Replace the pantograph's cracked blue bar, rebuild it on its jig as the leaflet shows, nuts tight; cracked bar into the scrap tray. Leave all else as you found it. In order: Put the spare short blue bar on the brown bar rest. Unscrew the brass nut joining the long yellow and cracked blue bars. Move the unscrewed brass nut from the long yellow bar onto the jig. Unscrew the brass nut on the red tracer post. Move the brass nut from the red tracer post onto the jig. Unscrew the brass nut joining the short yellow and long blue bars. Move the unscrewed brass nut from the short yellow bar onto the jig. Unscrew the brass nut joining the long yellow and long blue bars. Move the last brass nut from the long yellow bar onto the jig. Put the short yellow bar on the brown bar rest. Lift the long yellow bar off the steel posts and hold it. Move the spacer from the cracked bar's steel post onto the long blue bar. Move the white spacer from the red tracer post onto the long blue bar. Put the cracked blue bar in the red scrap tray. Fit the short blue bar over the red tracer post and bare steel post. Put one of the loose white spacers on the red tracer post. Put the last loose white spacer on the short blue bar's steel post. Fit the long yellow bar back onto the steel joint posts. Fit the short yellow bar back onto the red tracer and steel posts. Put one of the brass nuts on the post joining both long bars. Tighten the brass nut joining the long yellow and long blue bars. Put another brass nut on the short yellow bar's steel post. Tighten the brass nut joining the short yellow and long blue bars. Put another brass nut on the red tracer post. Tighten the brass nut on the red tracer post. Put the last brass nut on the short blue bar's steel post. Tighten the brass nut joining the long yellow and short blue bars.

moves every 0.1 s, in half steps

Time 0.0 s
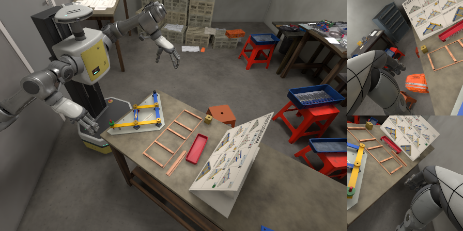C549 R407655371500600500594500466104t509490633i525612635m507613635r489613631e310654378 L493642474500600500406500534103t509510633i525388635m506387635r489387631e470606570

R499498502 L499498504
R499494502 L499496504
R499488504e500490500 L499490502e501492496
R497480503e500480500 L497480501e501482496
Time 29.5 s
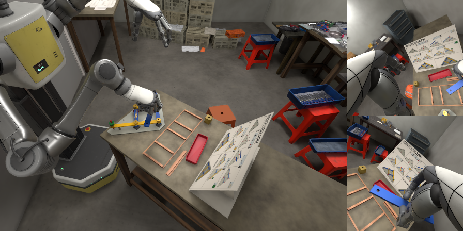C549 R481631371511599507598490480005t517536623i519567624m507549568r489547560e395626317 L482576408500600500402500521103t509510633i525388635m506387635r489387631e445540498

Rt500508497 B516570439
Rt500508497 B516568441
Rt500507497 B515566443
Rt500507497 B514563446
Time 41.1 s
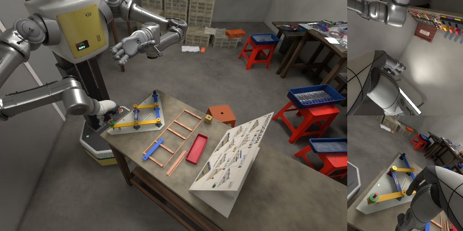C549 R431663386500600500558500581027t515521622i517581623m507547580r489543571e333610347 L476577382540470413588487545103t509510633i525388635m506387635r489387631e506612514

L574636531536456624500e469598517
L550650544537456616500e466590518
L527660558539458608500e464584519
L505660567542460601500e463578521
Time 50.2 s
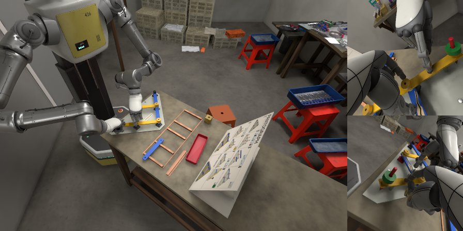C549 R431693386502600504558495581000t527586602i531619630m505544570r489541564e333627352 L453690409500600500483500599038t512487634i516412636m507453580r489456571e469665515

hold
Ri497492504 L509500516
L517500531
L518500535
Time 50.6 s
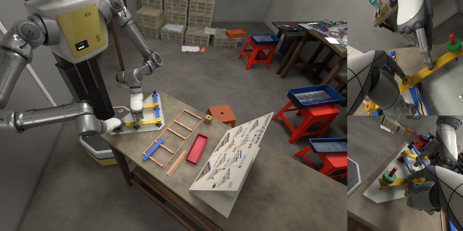C549 R431693386503600504558495581000t527586602i531620631m505544570r489541564e333627352 L454689411500600500484500599039t512487634i516409636m507453580r489456571e470665518

Ri497493503 L511500531
L499500529
L487500525i501506500
L477500518i501507500
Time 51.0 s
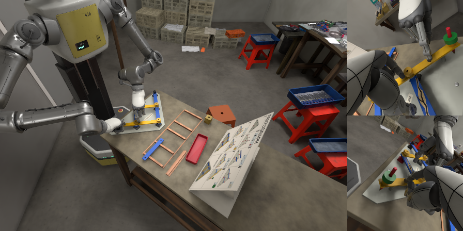C549 R431693386503600504558495581000t527586602i531619632m505544570r489541564e333627352 L455689417500600500483500599039t512487634i515409635m507453580r489456571e470666524

L469500511i502506500
L467500497
Ri498493502 L470500488
Ri498493502 L479500480i501497500
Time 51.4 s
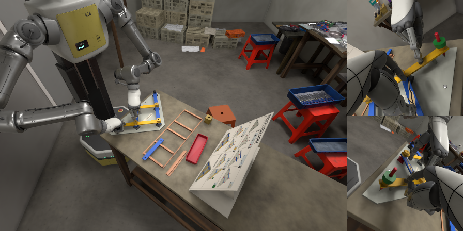C549 R431693386503600504558495581000t527586602i531619632m505544570r489541564e333627352 L450690418500600500483500599035t512487634i516417635m507453580r489456571e467668522

L489500475i501496500
Ri498493502 L504500476i500496500
Ri498492502 L513498479i499496500
Ri497491502 L524498485i498495500
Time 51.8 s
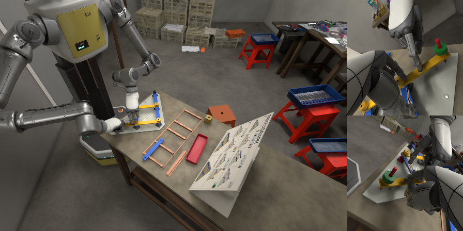C549 R431693386503600504558495581000t527586602i531620631m505544570r489541564e333627352 L448690412500600500484500599037t512487634i518414635m507453580r489456571e466667517

L530498493
L533500507500500500500i498498500
Ri497490503 L530500517i498501500
Ri497491503 L521500524i499504500
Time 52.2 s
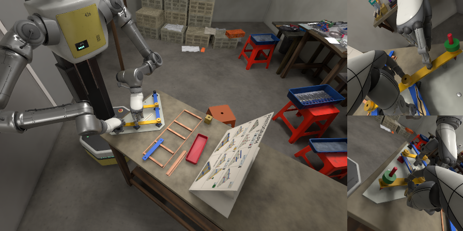C549 R431693386502600504558495581000t527586602i531620630m505544570r489541564e333627352 L454690412500600500484500599040t512487634i516407635m507453580r489456571e469666519

L511500529i500505500
L497500528i500505500
L487500525i500506500
L477500518i501506500e497504509
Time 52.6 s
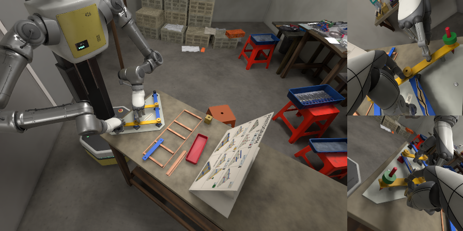C549 R431693386502600504558495581000t527586602i531619630m505544570r489541564e333627352 L455690417500600500483500599039t512487634i514409635m507453580r489456571e469667524

Ri498491504 L470500509
L469500498i502502501
L470500488i502499501
Ri497490504 L479500480i502497501
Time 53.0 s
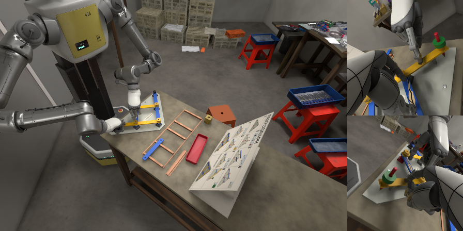C549 R431693386502600504558495581000t527586602i531619631m505544570r489541564e333627352 L449690417500600500484500599035t512487634i516417636m507453580r489456571e467668522

Ri497489504 L489498475i501495500
L504500476
L513500479
L524498485i499496500
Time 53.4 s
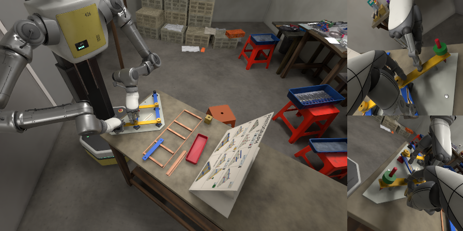C549 R431693386503600504558495581000t527586602i531619631m505544570r489541564e333627352 L448690412500600500484500599037t512487634i518414636m507453580r489456571e467667517

L530498493
Ri497488504 L534500505i497498499
L530500517
L521500524i498504500
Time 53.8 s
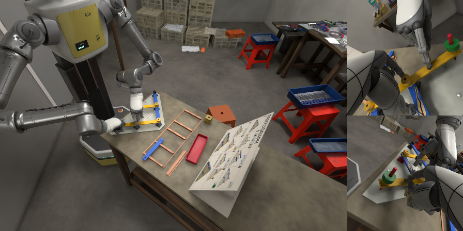C549 R431693386503600504558495581000t527586602i531619631m505544570r489541564e333627352 L454690412500600500484500599040t512487634i516407635m507453580r489456571e470665519

L511500529i499504500
L497500528i500505500
L487500525i501505500
Ri497489503 L479500518i502505500
